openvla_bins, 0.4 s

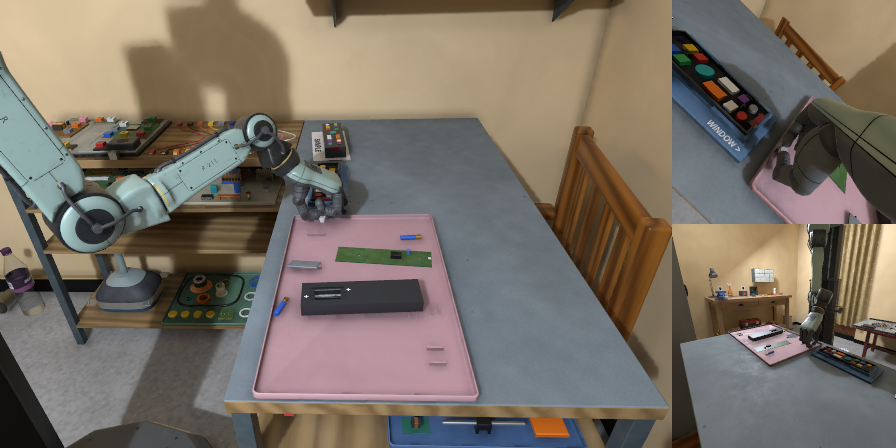R -31 -10 1068, 5 85 53, 99 -12 11, 0, tips 22 42 129, 24 71 131, 8 52 89, -14 48 80. Camera 1359, -3 -85 -52

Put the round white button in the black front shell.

128 126 127 128 128 128 0 128 127 127 128 128 127 128 128 125 128 128 125
